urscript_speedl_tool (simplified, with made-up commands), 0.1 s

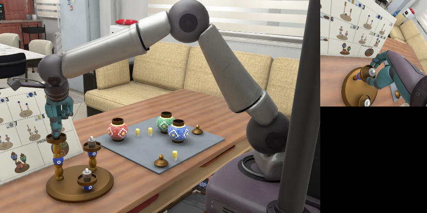R -304 380 902, 1 100 0, -27 0 96, 37, tips 15 20 125, 24 72 126, 6 72 125, -10 40 61, -22 40 54. Base. Camera 566, 1 31 95, 100 -2 0

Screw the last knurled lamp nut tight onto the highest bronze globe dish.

speedl(in_tool([0.002, -0.003, 0.006, -0.01, -0.01, -1.88]), a=5)
rq_move(161)
set_thumb([0.000, 0.000, 0.000])
set_index([0.000, 0.000, 0.000])
set_middle([-0.001, -0.013, 0.000])
set_ring([0.000, 0.000, 0.000])
set_little([0.000, 0.000, 0.000])
set_base([0.000, 0.000, 0.00])
